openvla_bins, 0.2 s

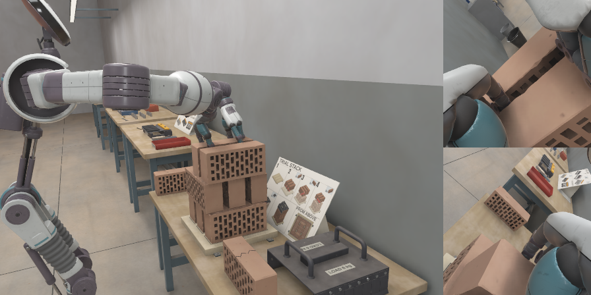R -60 -2 1450, 23 92 31, -38 -21 90, 51, tips 21 11 153, 21 109 155, 9 54 83. L 64 -17 1501, 22 92 31, -39 -21 90, 54, tips 21 -8 153, 21 -109 155, 9 -55 83. Base. Camera 752, -5 -97 -25

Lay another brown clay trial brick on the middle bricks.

128 126 128 128 128 128 119 128 128 128 128 127 128 128 128 131 128 127 127 128 128 128 113 128 126 128 128 130 128 128 128 131 128 128 128
